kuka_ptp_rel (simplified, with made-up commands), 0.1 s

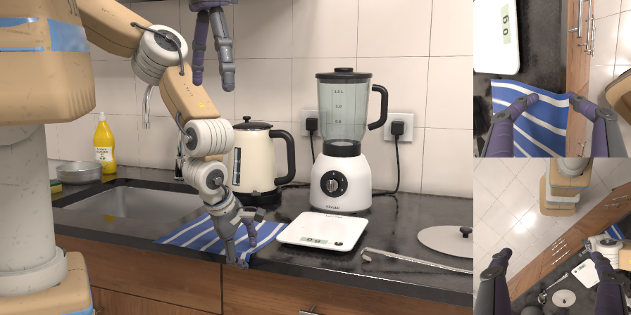R joints 124 5 -99 115 -69 28 112, 283 -72 1247, 0 0 -100, 0 100 0, 126, tips 0 -74 146, 0 74 147. L joints 63 -6 -135 56 -49 -34 -151, 432 180 862, 46 26 -85, -58 -63 -51, 43, tips 0 30 146, 0 -30 147. Torso joints 718. Camera 69 -765 1280, 33 92 -20, 94 -34 -2

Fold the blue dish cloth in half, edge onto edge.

L: PTP_REL {A1 0.15, A2 -0.05, A3 0.26, A4 0.70, A5 -0.61, A6 -0.43, A7 0.57}
L: GRIP(37.5)
L: SET_thumb({thumb_x 0.0, thumb_y -4.1, thumb_z 0.0})
L: SET_index({index_x 0.0, index_y 5.4, index_z -0.1})
